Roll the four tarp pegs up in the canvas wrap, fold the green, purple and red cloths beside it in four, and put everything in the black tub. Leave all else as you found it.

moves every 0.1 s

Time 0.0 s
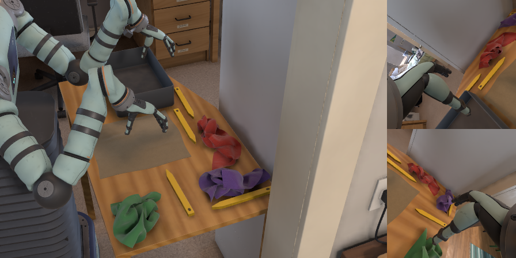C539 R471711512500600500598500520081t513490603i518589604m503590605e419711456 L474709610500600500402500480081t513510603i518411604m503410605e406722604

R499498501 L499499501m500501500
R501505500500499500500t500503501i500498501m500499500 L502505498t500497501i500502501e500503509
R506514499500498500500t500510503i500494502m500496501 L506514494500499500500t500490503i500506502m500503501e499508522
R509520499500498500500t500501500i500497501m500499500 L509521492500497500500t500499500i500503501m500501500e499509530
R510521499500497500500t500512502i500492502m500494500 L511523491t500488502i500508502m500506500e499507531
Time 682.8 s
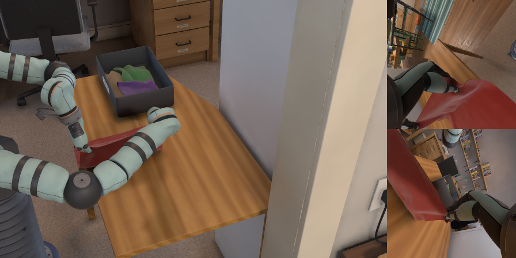C539 R479736546518589542455469584000t512540604i519542605m502539605e437709453 L424742526515590541456469584000t511466606i518460605m504459607e390719595

R504507487 L503507487e504496490
R503506488 L503505489
R502504490501499500500 L502504491500500500500
R502502493 L502503493
R501501494 L501501494
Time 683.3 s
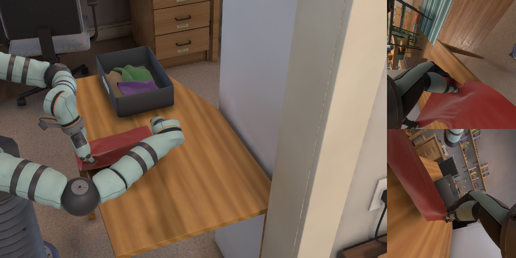C539 R481739540517588544455468583000t512540604i519542605m502539605e436711450 L426746521514589542456467583000t511466606i518460605m504459607e392718589

R500500495 L501500495
R500499496 L500499496
L499499498
hold
hold
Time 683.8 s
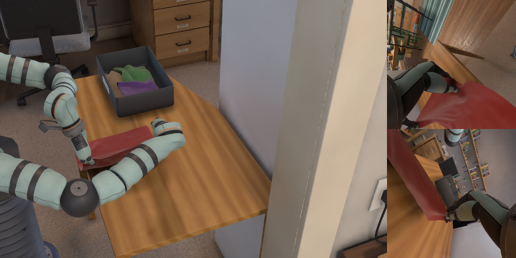C539 R481740538517588544455468583000t512540604i519542605m502539605e435711449 L427746519514589542456468584000t511466606i518460605m504459607e392718588

hold
hold
hold
R498498501
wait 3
R501498494 L502498494
R504498487 L504498488
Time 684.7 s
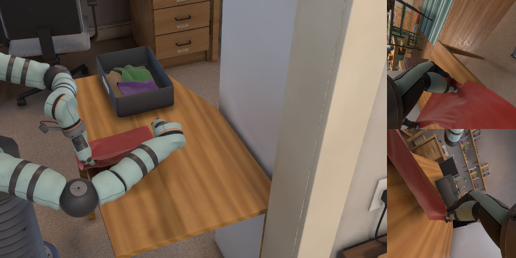C539 R482740537517588544455468583000t512540604i519542605m502539605e435711449 L428746517514590542456468584000t511466606i518460605m504459607e392718586

R504498486 L504498486
R502498488 L503498488
R502498491 L502498491
R501499493 L501499493
R500499496 L501499496
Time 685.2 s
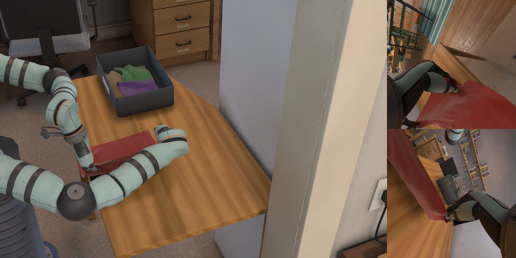C539 R484740531517588544455468583000t512540604i519542605m502539605e435710446 L430746512514589542455468583000t511466606i518460605m504459607e393717580

R499498498 L500498498
R498497501497501499500 L499498500498501499500
R497498504495502498500 L497498503495502497500
R495498508494502497500 L496498506494502497500
R494498511494503497500 L496498508494502498500
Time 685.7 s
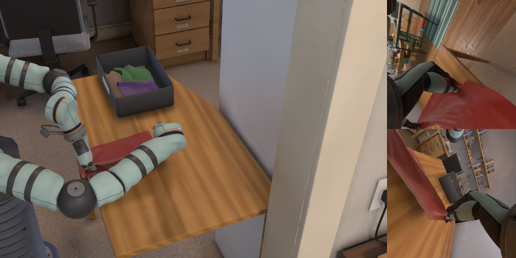C539 R483740533521591537456475586000t512540604i519542606m502539605e435708446 L430746512518592536457475587000t511466606i518460605m504460607e392720583

R494497512494503498500 L495498509494502498500
R494498512494502498500 L495499510494502497500
R493497513494502497500 L495499510494502497500
R492498514494502497500 L495499510494502498500
R493498514493503498500 L495499510493503498500e492510519
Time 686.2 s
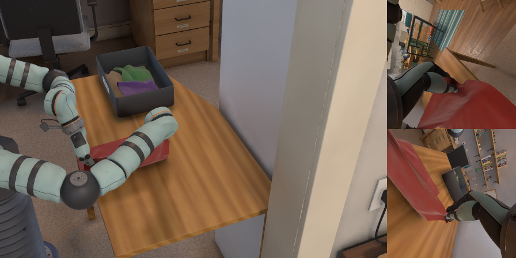C539 R481740539527593525460487591000t512540604i519542606m502539605e437704449 L428746517524594524460487591000t511466606i518460605m504460607e388726592

R493498515492503497500 L495499510492503497500
R492499516492503496500 L494499512492503497500
R492500516492503497500 L494499513492503497500
R492500516492503497500 L494500512492503497500
R492500517492503497500 L494501513492502497500
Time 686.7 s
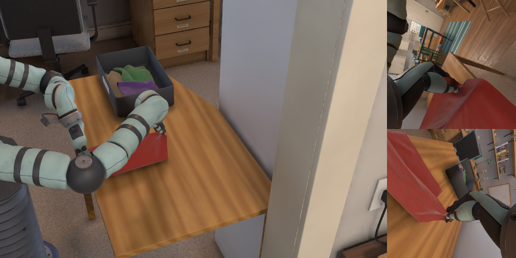C539 R478740546533594510464502593000t512540604i519542606m502539605e439699457 L426747522530595509464502593000t511466606i518460605m504460607e381733602

R492501517492503497500 L494501513492502497500
R492502517492503496500 L494501513492503497500
R492502518493503496500 L494501513492503497500
R491503518493503497500 L493502513493502497500
R491504517493503497500 L493503514493502497500
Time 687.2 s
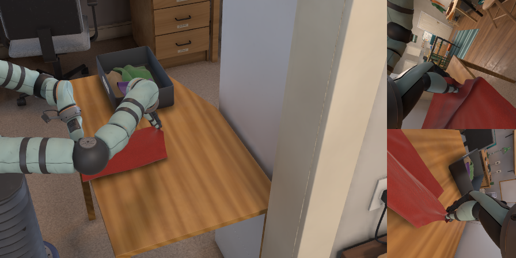C539 R474743556539592493471519594000t512540604i519542606m502539605e440695469 L423748529536593492470519593000t511466606i518460605m504460606e371742611

R492505517493502497500 L494504514493503497500
R492507517493502497500 L494504514493503497500
R492507517493503497500 L494505513493502498500e475513510
R492507516493503497500 L494506512493502498500
R493507515493503497500 L494506512493503497500
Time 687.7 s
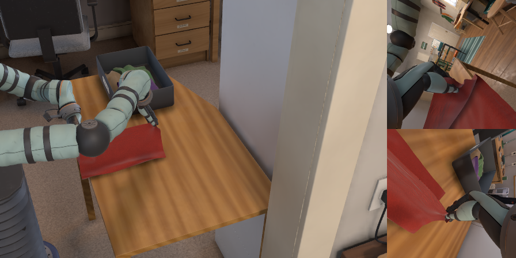C539 R471747564542588481476532592000t512540604i519542606m502539605e440693482 L420751536539590480475532591000t511466606i518460605m504460606e357748618

R494507514494502498500 L495505511494503497500
R494507512494502498500 L495505510494502498500
R494508511494502497500 L495506510494502498500
R494508511495502497500 L495507509495502498500
R494508511495502498500 L496507508495502498500
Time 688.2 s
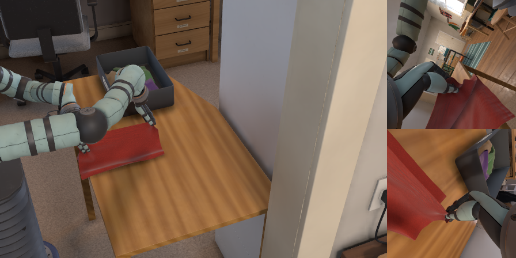C539 R468752571545584469482543588000t512540604i519543606m502539605e436694495 L418755541542585468481543588000t511466606i518460605m504460606e347752622

R495508510495502498500 L496506508494502498500
R496508509495502497500 L496506508494502498500
R496508508495502497500 L496507507495502498500
R495508506495502498500 L497506506495501498500
R496507506496502498500 L498506505496501498500
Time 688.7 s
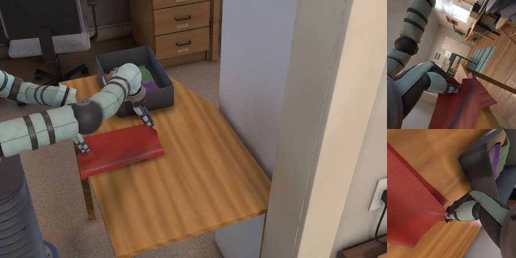C539 R466757576547578458488553584000t512540604i519543606m502539605e432695506 L416759546544579457485554583000t511466606i518460605m504460606e338754624

R497507506496501498500 L497506504496502498500
R497507505496501498500 L497506504496502498500
R497507504496502498500 L498506503496501499500
R497507503497502499500 L498505502496501499500
R498503501498501499500 L499503501
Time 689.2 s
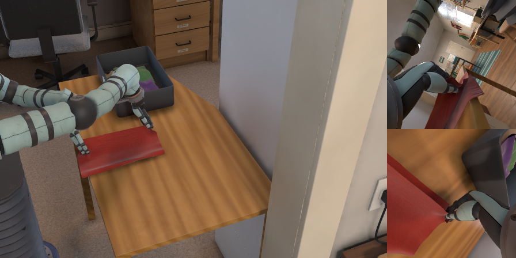C539 R465762579548573451492559580000t512540604i519543606m502539605e426698514 L415763548545574450489560579000t511466606i518461605m504460606e333756623

hold
hold
hold
L499498499
hold
R499499497
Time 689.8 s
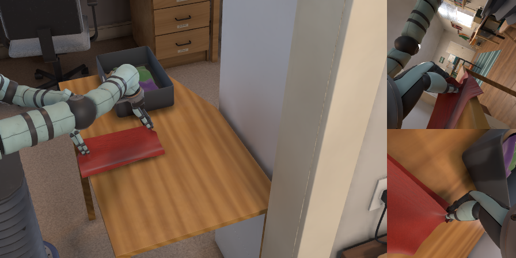C539 R465762579548573451492559580000t512540604i519543606m502539605e426698515 L415763548545574450489560579000t511466606i518461605m504460606e333756623

hold
hold
hold
R495500499500498500500 L497500497500498499500
R492502500500497500500 L496501496500497500500
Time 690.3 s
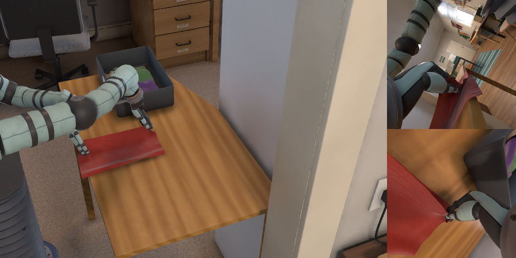C539 R464763579549573452490559580000t512540604i519543606m502539605e426698514 L415763548547574451488560579000t511466606i518460605m504460606e332757623

R491502500500496500500 L495501496500497500500
R492501501500496500500 L496501496500496500500
R494501500500496500500 L497500497500496500500
R495500500500496500500t503521491 L497499498500496500500
Rt502514494i497488494m502496497 Lt504481493i499508496m500505497
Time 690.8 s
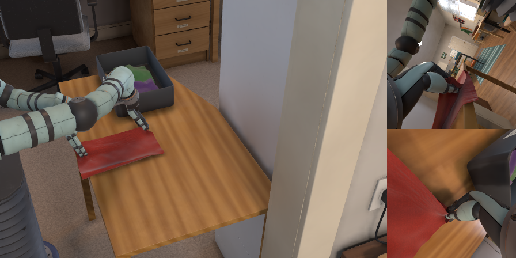C539 R461764580552573455485559579000t512540604i519543606m502539605e427699514 L413764547550574454483560578000t511466606i518460605m504460606e328759621

Rt501500498i498498498m501504499 Lt502494497i500498499m499497498
Rt501491500i499505500m501508500 Lt502503499i500491501m499491499
Rt500488500i500505499m501509500 Lt502505498i500491500m500491499
Rt500487501i499503499m501509501 Lt502506499i500493500m500493500
Rt500493500 Lt501503500i500497500m500497500
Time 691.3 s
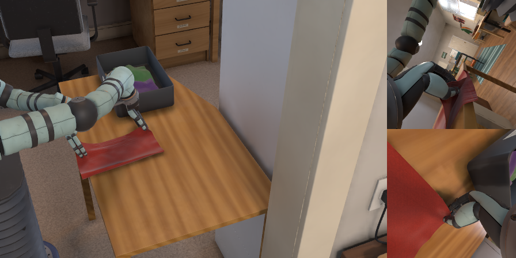C539 R461764580552573455485559579007t513529604i518549605m504549605e427699514 L413764547550574454483560578007t513470604i518451605m503450605e328759621

Rt500499500m500501500 Lm500500501
Rt500498500i500503500m500502500 Lt500503500i500498500m500498500
R499498499 L499498499t500503500i500498500
R499497499t500497500i500504500m500503500 L499497499i500498500m500497500
R499496499t500496500i500504500m500504500 L499496499t500504500i500496500m500496500
R499496499 L499496500
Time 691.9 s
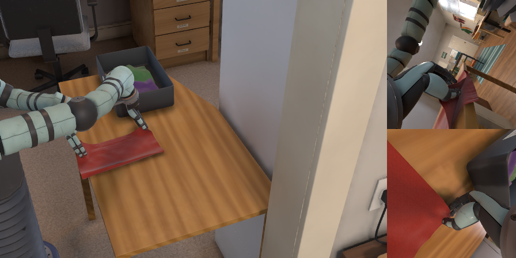C539 R461763580552573455485559579015t513526604i518553605m504553605e427698514 L413764547550574454483560578014t513474604i518447605m503447605e328759621

R499496499t500495500i500504500m500505500 L499496500t500506500i500494500m500494500
R499495499501500500500 L499496500t500503500i500497500m500497500
R498494500502499501500 L497496502t500504500i500497500m500497500
R498493501503499502500i500502500 L496496504i500498500m500498500
R497492502504499502500 L494496506
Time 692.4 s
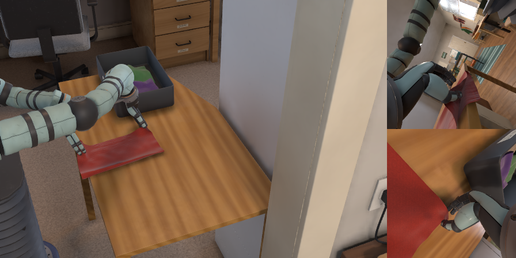C539 R461761581551575458483557580024t513521604i518557605m504558605e427698513 L412762549550574454483560578025t513480604i518442605m503442605e327758623

R496490503504498502500t500499500m500501500 L493496509
R496489503504498502500 L492495510
R496487501504499502500t500498500i500501500 L492494510t500502500i500498500m500498500
R496485499505500502500 L491492509
R496482497505501502500i500501500m500501500 L490490508t500503500i500497500m500498500
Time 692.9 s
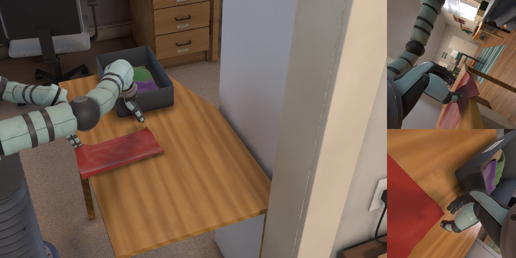C539 R459757583550579464479551584026t512520604i518559605m504559605e430695509 L409760554550574454483560578029t513481604i518440605m503440605e322755627

R495479496505502502500 L488487507t500502500
R494476495505502502500t500499500i500501500m500502500 L487484507t500502500i500498500m500498500
R493473493506502502500 L486482507
R494473493505501502500 L486482507
R496482495503501502500 L491488503
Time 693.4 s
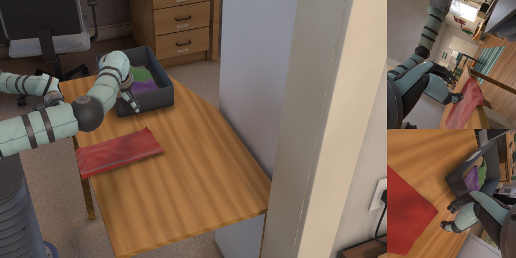C539 R456743581546584472480541589029t512519604i518560605m504561605e434689501 L401752559550574455482560578034t512484604i518437605m503437605e317749634

L497495500
hold
hold
hold
hold
L500498498
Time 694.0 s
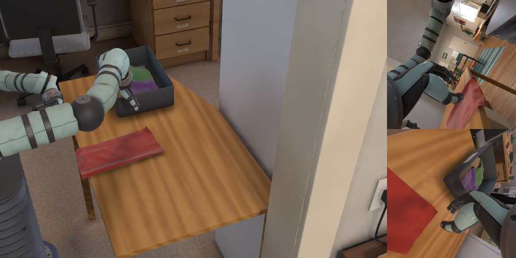C539 R455742581544585472480540590029t512519604i518560605m504561605e434688500 L401751559550574454483560578034t512484604i518437605m503437605e316749634

hold
hold
hold
R498499499500499501500
R494503499502498504500
R486509499505495509500
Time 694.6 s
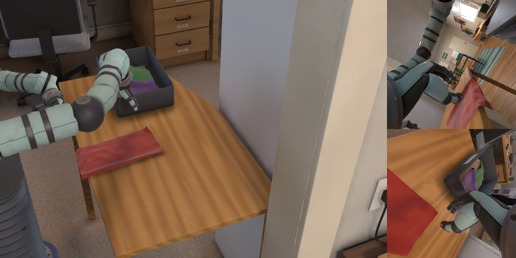C539 R454743581542587473478538590029t512519604i518560605m504561605e434689500 L401751559550574454483560578034t512484604i518437605m503437605e317749634

R476514499510492515500e506519485
R468516499515490521500e507525478
R461512499521490526500e507534471
R458504497527492529500e505541464
R461492494532495530500e501546457
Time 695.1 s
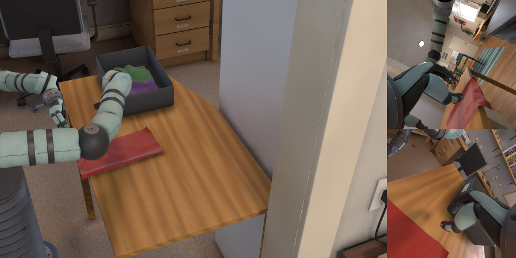C539 R435750582506599508456495589029t512519604i518560605m504561605e438704486 L401751559550574454483560578034t512484604i518437605m503437605e317749634

R470479489536501531500e495548450
R484470481538509531500e489549445
R499465472537517529500e481547440
R514466462533525527500e474543438
R526472453526530525500e467536438
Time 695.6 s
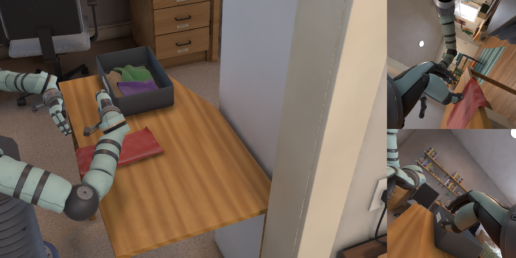C539 R429734572471564571496425566029t512519604i518560605m504561605e431727455 L401751559550574454483560578034t512484604i518437605m503437605e317749634

R531483446518532523500e462529441
R530494442510532521500e460521444
R524506441503530520500e459513449
R516515444497527518500e461505454
R506520450492522516500e464499461
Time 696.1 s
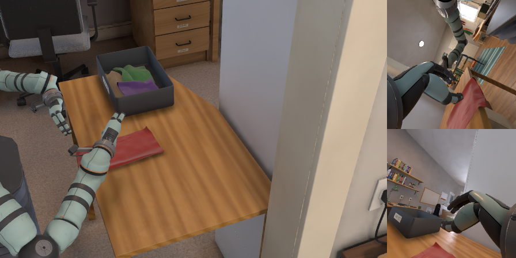C539 R444733542499546589556427539029t512519604i518560605m504561605e411735425 L401751559550574454483560578034t512484604i518437605m503437605e317749634

R497522457489517515500e469496468
R492520464488512513500e475493474
R490518472489508510500e481493480
R491512481492505507500e487494487
R493506489495503504500e493495493
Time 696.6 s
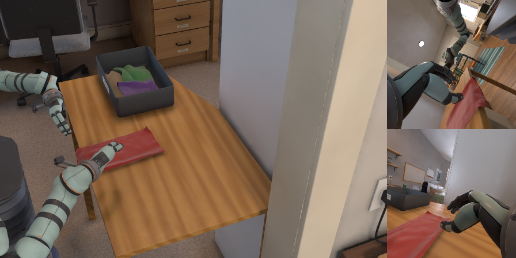C539 R441744524505562578577448537029t512518604i518560605m504561605e398732411 L401751559550574454483560578034t512484604i518437605m503437605e317749634

R496502496e498497497
R498500499499500500500e501500500
hold
hold
hold
